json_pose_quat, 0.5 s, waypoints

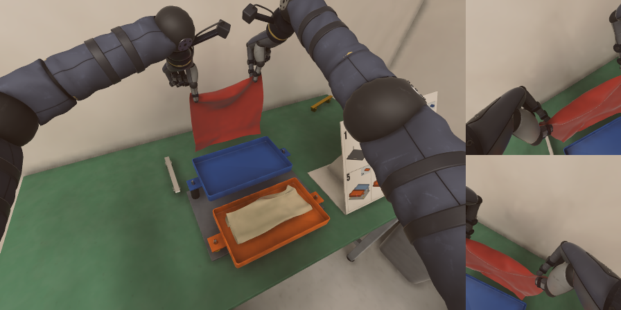R 759 -21 332, -6 11 -99, 89 45 0, 0, tips 14 31 125, 18 44 123, 6 45 62, -10 43 56, -22 42 51. L 678 146 309, 5 -12 -99, -89 -45 1, 1, tips 15 -26 124, 19 -40 122, 7 -45 63, -10 -43 56, -22 -42 51. Base. Head 3 45. Camera 132 4 616, 71 4 -71, 5 -100 0
{"right": {"position": [0.759, -0.021, 0.332], "rotation": [0.056, -0.525, -0.849, -0.032], "gripper": 0.000, "thumb": [0.014, 0.031, 0.125], "index": [0.018, 0.044, 0.123], "middle": [0.006, 0.045, 0.062], "ring": [-0.010, 0.043, 0.056], "little": [-0.022, 0.042, 0.051]}, "left": {"position": [0.678, 0.146, 0.309], "rotation": [0.036, 0.850, -0.523, 0.051], "gripper": 0.001, "thumb": [0.015, -0.026, 0.124], "index": [0.019, -0.040, 0.122], "middle": [0.007, -0.045, 0.063], "ring": [-0.010, -0.043, 0.056], "little": [-0.022, -0.042, 0.051]}, "base": [0.000, 0.000, 0.000], "head": [0.053, 0.785]}

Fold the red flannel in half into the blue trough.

{"right": {"thumb": [0.016, 0.047, 0.120], "index": [0.020, 0.033, 0.118], "middle": [0.006, 0.045, 0.063], "ring": [-0.010, 0.043, 0.055]}, "left": {"position": [0.677, 0.146, 0.309], "gripper": 0.000, "thumb": [0.017, -0.042, 0.120], "index": [0.020, -0.030, 0.117], "ring": [-0.011, -0.043, 0.056], "little": [-0.022, -0.041, 0.051]}}
